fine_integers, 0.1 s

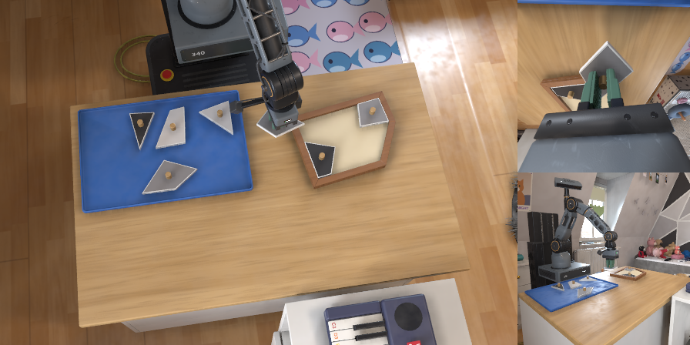R 456 98 87, 0 -1 -100, -99 -15 1, 13. Camera 1092 -88 1420, -36 8 -93, 20 98 1
45617,9790,8736,23730,-20472,-1,1276

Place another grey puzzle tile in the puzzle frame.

46592,14692,8362,20745,-23484,-25,0
